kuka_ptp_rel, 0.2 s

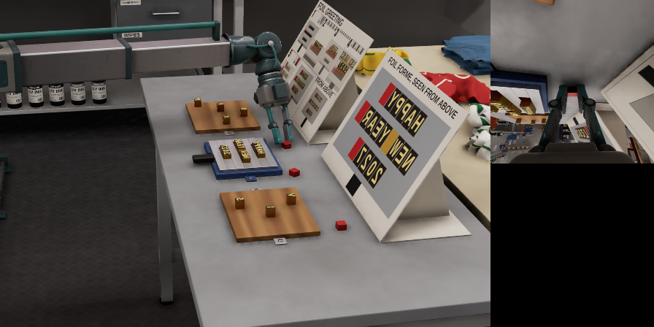R joints -11 88 230 231 -30 -87 88, 980 69 22, 12 -49 -87, 97 24 0, 17. Torso joints 561. Base. Camera 482 -1742 808, 20 89 -42, 98 -21 2

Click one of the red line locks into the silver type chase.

PTP_REL {A1 0.00, A2 0.88, A3 -0.2, A4 -0.2, A5 0.02, A6 -0.76, A7 -0.44}
GRIP(7.2)
